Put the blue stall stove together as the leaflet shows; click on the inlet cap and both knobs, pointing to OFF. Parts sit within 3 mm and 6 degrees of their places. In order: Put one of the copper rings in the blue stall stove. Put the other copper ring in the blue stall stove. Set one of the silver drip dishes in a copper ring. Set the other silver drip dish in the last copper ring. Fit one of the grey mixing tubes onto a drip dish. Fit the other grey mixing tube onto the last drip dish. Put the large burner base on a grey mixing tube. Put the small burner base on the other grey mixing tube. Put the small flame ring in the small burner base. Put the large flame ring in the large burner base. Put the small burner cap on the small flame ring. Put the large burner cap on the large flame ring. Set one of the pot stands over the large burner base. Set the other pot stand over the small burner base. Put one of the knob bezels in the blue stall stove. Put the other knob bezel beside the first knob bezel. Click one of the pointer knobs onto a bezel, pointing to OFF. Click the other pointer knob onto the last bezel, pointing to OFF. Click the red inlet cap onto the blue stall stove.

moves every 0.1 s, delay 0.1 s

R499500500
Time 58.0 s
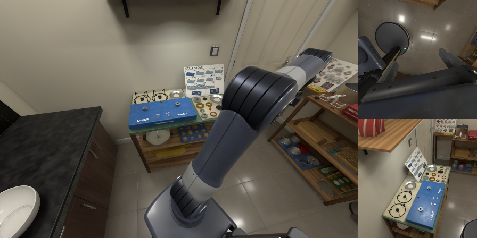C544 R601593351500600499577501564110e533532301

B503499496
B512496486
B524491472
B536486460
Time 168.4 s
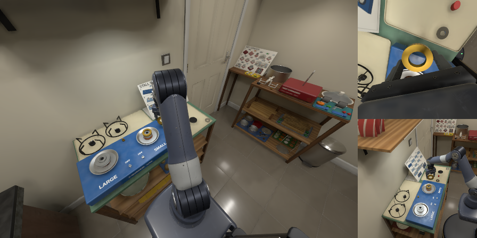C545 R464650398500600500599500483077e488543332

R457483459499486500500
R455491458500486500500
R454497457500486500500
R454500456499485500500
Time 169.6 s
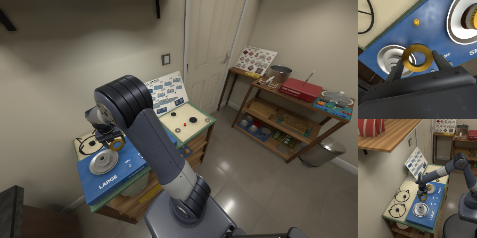C544 R405647343501600501589499546077e465540306

R464508466500488501500
R473509475500491501500
R483508484500495501500
R492505492
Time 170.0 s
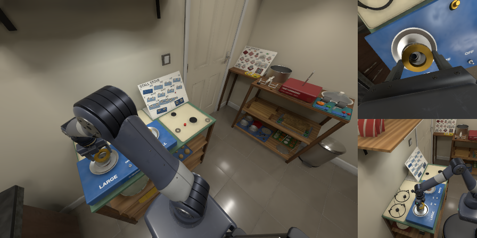C544 R393651332501600501581499558077e457544303

R499500498499499500500
hold
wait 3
R502499501
hold
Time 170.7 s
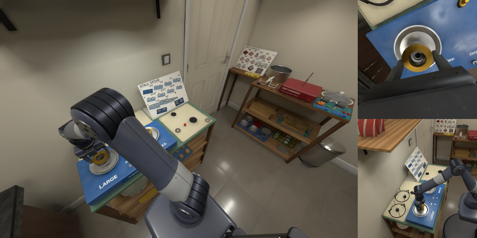C544 R392651331501600500581499559077e456545303

R502499501
hold
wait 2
R501500500
R501502500
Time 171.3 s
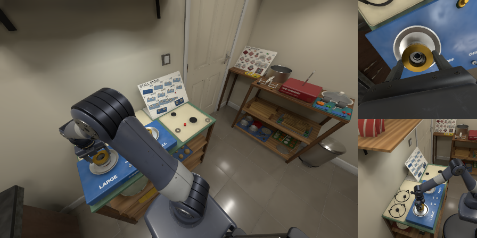C544 R392651331501600500581499559077e456545303

R501504499
R501504499
R502504500
R502504500
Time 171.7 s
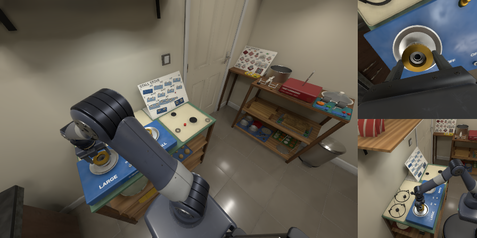C544 R392653331501600500581499559077e455545304

R501503500
hold
hold
hold
R501500500501500500511
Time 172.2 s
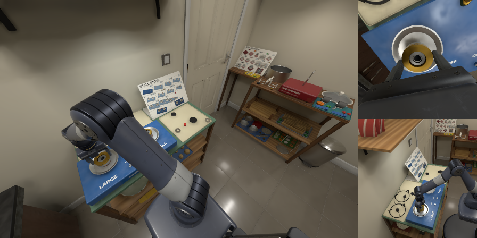C544 R392655331501600500581499559077e455546304

hold
hold
hold
R502494501
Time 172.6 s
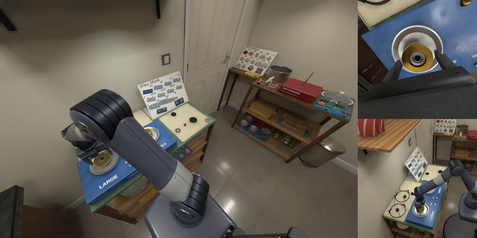C544 R392655331501600501581499559088e455546304

R503484502
R508478508500501501500
R516480517500502501500
R525486530499504500500
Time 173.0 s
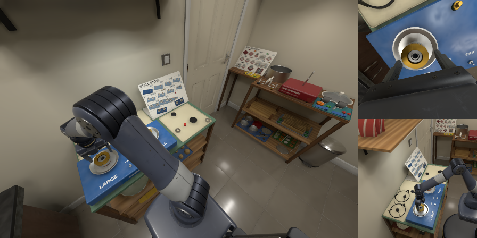C544 R397647337500600501582499557088e460542304

R534493541499505500500
R540497548500506500500
R541499549501506500500
R541500550500506500500
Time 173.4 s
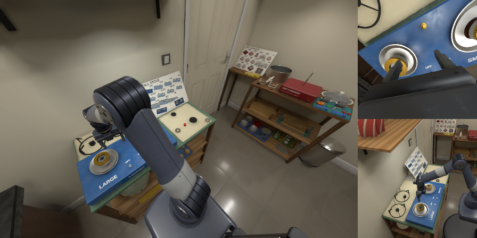C544 R411646355500600500586500550088e468540311

R541500549500506499500
R542499550501506499500
R541499549501506500500
R541502550500506500500
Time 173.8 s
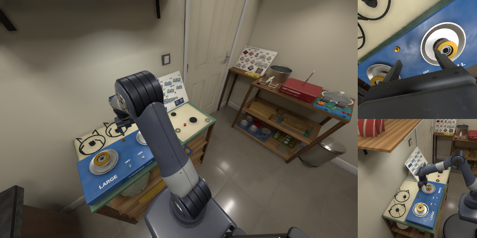C544 R429646376500600500591500542088e475542321

R541507549500506500500
R540510549501506500500
R539512548501506499500
R540513548501506499500
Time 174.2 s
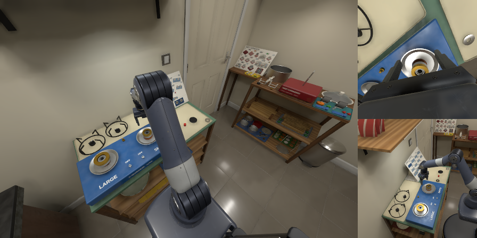C545 R446650398500600500594500534088e480548333

R540514548500506500500
R540514548500506500500
R539515548501506500500
R539516547501505500500
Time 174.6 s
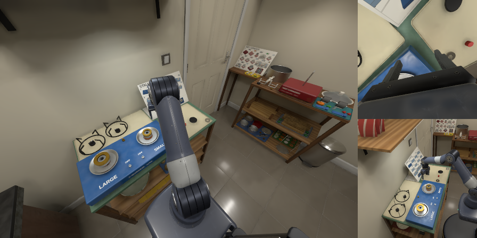C545 R464656419500600499597500525088e486558347

R539518547501505500500
R537520546501506500500
R536521545501506500500
R530517536501504500500
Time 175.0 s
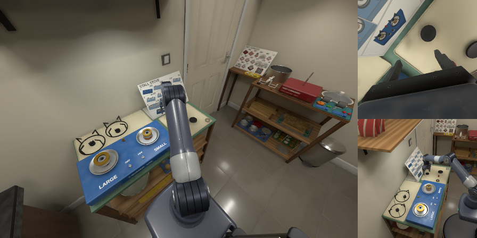C545 R480665439500600499599500517088e493577361

R521512524501503499500
R512506514
R504502505
hold
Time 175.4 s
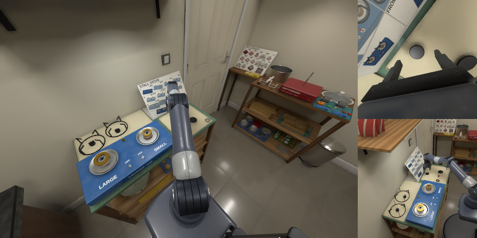C545 R486669447500600500599500514088e496586366

hold
hold
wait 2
R499499498
hold
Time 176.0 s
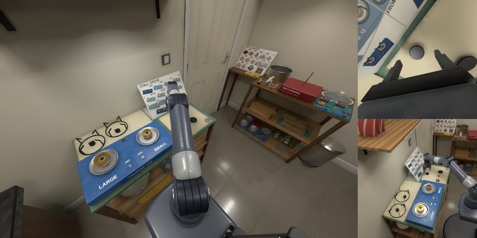C545 R486669447501600500599499514088e496586366

hold
hold
R500509500500500501470
R500519500
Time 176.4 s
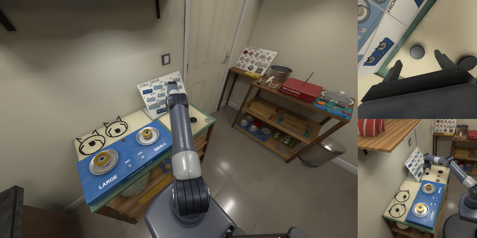C545 R486669447500600500599500514088e496587366

R500523500
R500519499
R500511499
R500503499
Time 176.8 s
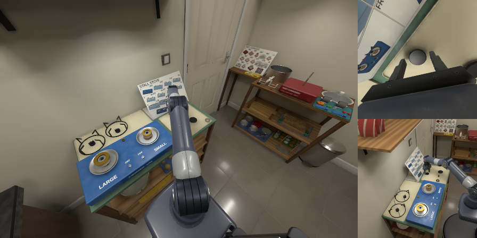C545 R486679447500600500599500514058e496591368

hold
hold
R500499499500500500477
hold
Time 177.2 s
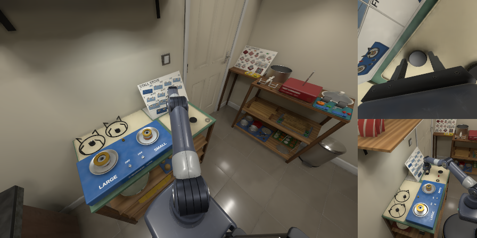C545 R486679447500600500599500514056e496591368

hold
hold
R500498499
R499491496
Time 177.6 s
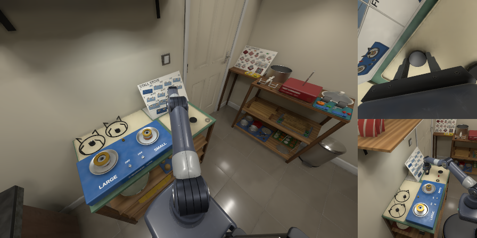C545 R486679447500600500599500514046e496592368

R496483490500499500500
R488477478500496500500
R480474465500493500500
R476472457500492500500
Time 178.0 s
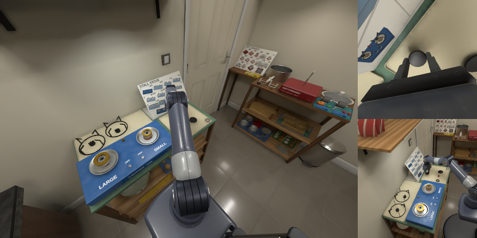C545 R481671438500600500598500520046e493577361

R474472454500491500500
R474473453499491500500
R474473453499491500500
R474474453499491500500
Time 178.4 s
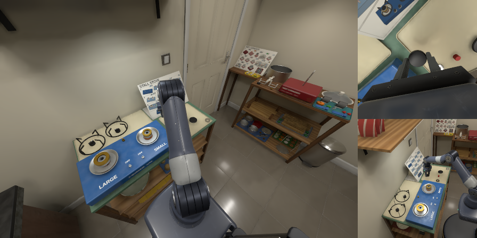C545 R469659418500600500594500533046e489557347

R474475453500491500500
R473475452500491500500
R474476453499491500500
R475479455499491501500
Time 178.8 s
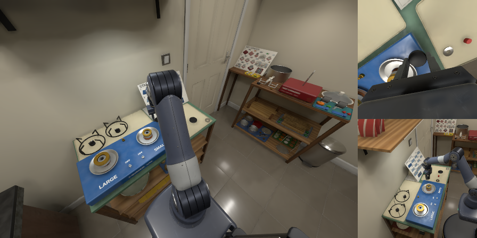C545 R458649398500600500589500546046e486544332

R476483457499492501500
R478493461499493500500
R480504466499493500500
R485509473500494500500
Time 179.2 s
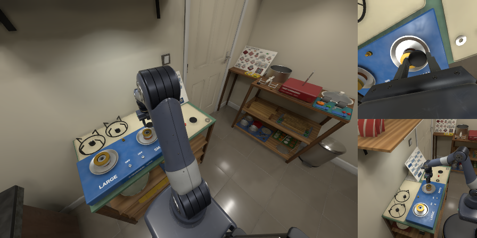C544 R448646381500600500583500556046e483539321

R491508482500496500500
R495504491
hold
hold
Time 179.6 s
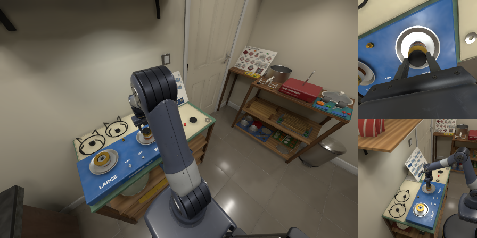C545 R445648376500600500581500559046e482538320

hold
hold
hold
R502500500
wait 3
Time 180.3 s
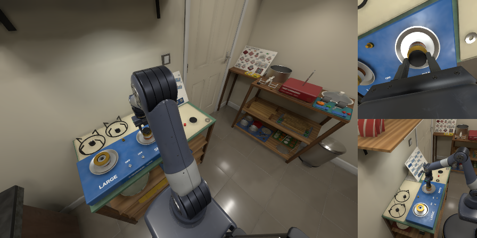C545 R445648377500600500581500558046e482538320

R500501499
R500503499
R501504499
R501504500
R501505500
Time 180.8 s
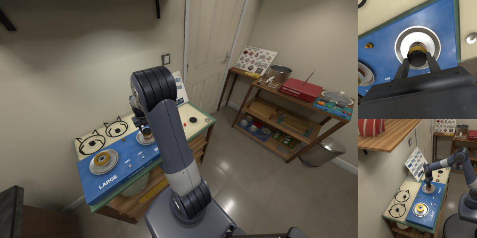C545 R445650376500600500581500559046e482539320

R501505500
R501503499
hold
hold
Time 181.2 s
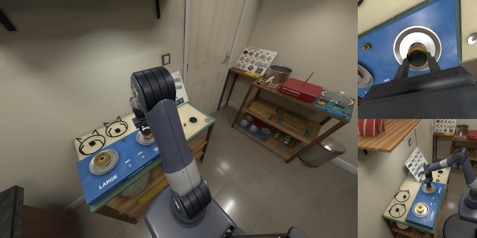C544 R445652376500600500581500559046e481539321

hold
R500500500500500500530
hold
hold
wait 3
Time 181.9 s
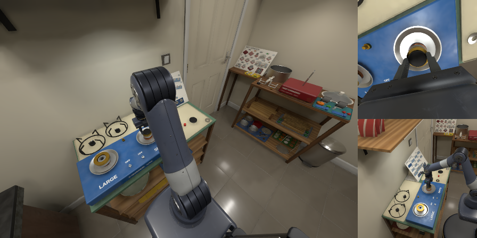C545 R445652377500600500581500559056e481539321

hold
hold
hold
hold
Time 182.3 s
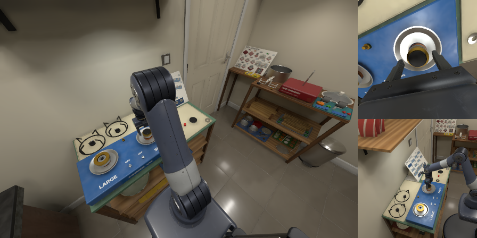C545 R445652377500600500581500559076e481539321

R503494500
R506485502500501501500
R516481509500504501500
R532483519500508500500
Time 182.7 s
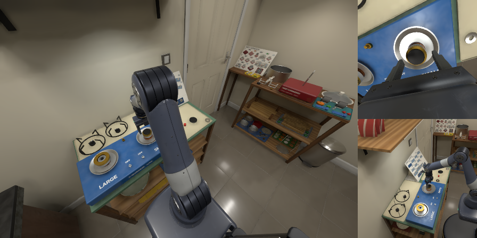C544 R448647378499600500583501556076e484538320

R545491527500511499500
R551500531500513500500
R552509532500514500500
R553514532500514499500
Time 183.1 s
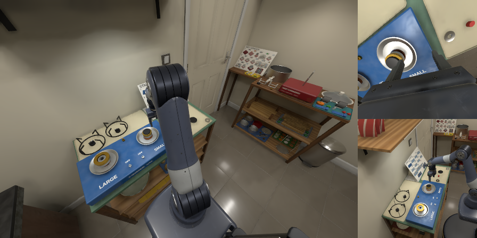C545 R469646391499600499592501540076e492539325

R553517532500513499500
R553517532501513500500
R552517532501513500500
R552516532500513499500
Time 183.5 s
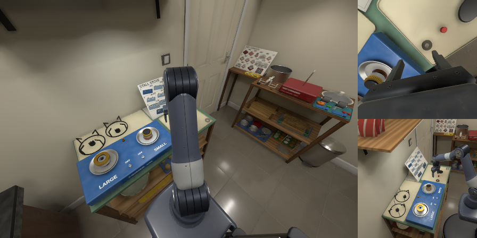C545 R491654405499600500598501521076e500545337

R552517532500513499500
R552517532501513499500
R552516531501513499500
R551516531500513500500
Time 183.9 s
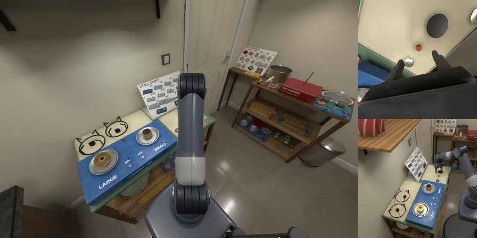C545 R514661419500600499600500501076e510556348

R551516531500513500500
R549516530501513499500
R540513524501511499500
R527509516501507500500
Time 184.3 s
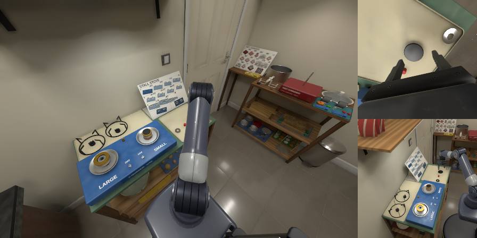C545 R535668431500600499598500483076e521570358

R515504509501504500500
hold
R501499500500500499500
hold
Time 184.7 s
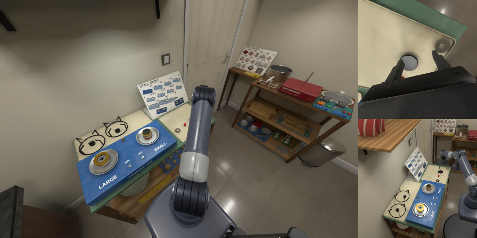C545 R539669434500600500598500479076e523574359

hold
B501504500
B505515500
B509527500
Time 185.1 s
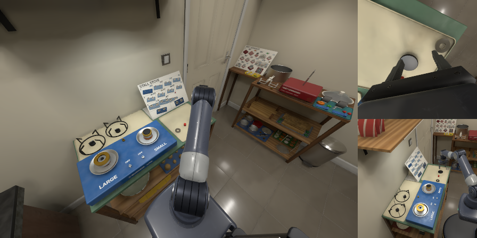C545 R538670434500600499598500479076e522574359

B510532500
B507523500
hold
hold
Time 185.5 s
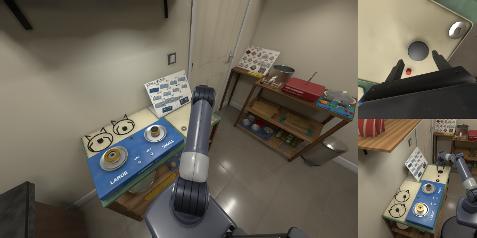C544 R539669434500600500598499479076e524574360

hold
hold
hold
R500509499
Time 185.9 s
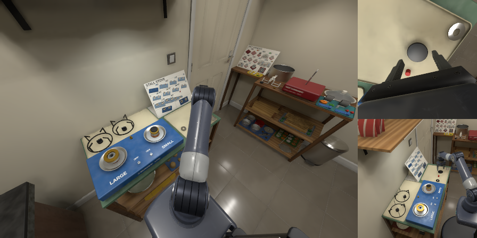C545 R539669434500600499598500479076e523574359

R500519499
R499523499
R499520499
R500511499
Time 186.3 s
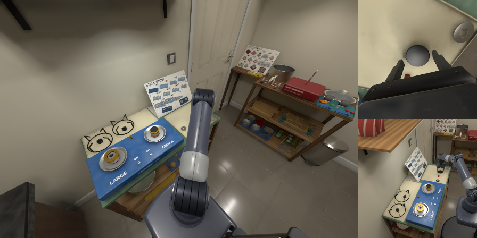C545 R539678434500600499598500479076e523578362

hold
hold
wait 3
R499498499
hold
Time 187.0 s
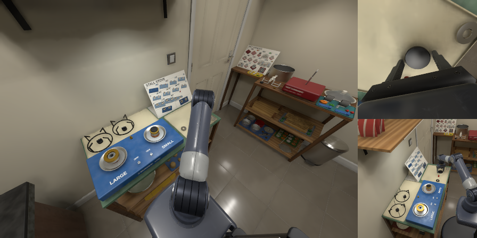C545 R539679434500600499598500479076e523578362

hold
hold
R500500499500500500477
hold
R500499499
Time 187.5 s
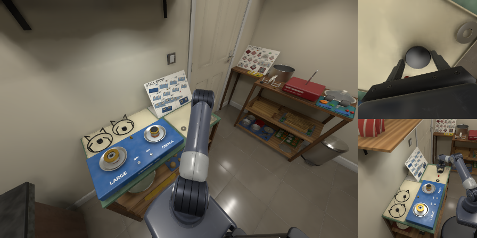C545 R539679434500600499598500479065e523578362

hold
hold
hold
R498494497500499500500
R494485495500498500500
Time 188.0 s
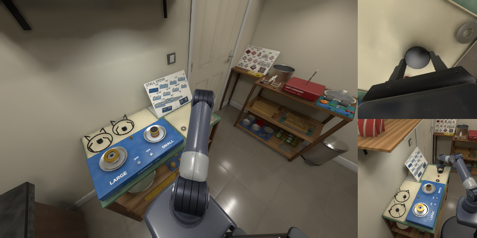C545 R538678433500600499598500480065e523578361

R483476488501495500500
R469470477500492500500
R458470469500489500500
R453473464500486500500
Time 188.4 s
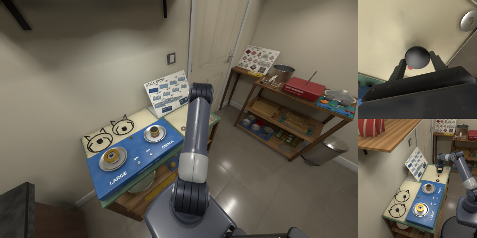C545 R526667425500600500600500491065e517563354

R451476462499486500500
R451477463499486500500
R450478463499486500500
R451479463500486500500
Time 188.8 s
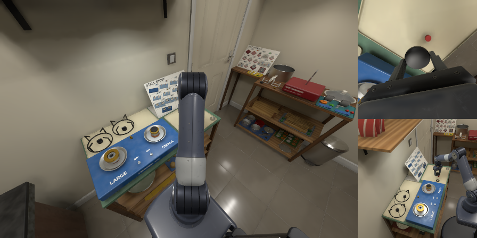C545 R505658410501600500599499512065e506549341

R450478462500485501500
R451478464499486501500
R450478464499486500500
R451478464500486500500
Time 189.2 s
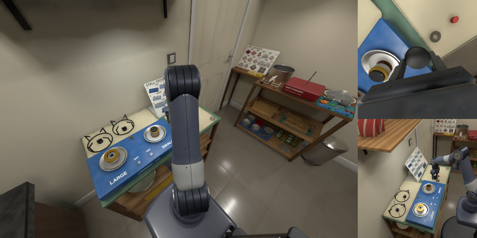C545 R483648394501600500594499534065e497539327

R451481463500485500500
R450486462499485500500
R448492462499485501500
R448497462499485501500
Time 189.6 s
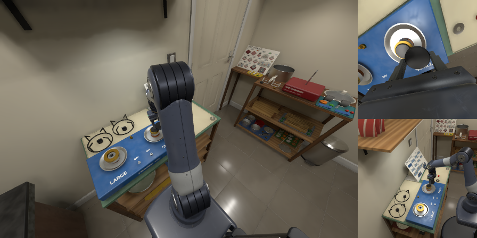C545 R461642378501600500584499554065e491534315

R448501462499485500500
R447502462500485500500
R447502462500485501500
R447501462499485501500
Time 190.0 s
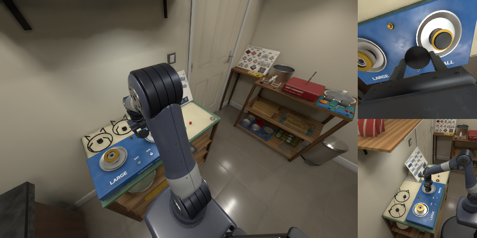C544 R439643361501600500570499572065e483534309

R448501462499485501500
R447502461500485500500
R449504463500486500500
R453508467499487501500
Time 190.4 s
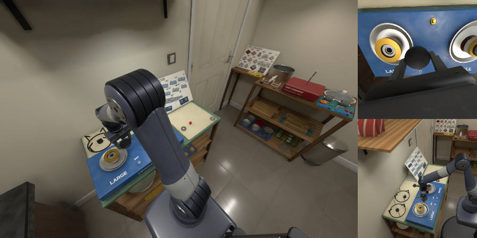C544 R417644345502600501552499585065e473536305

R463510473499489501500
R473509481500492501500
R484506489500495501500
R494503496
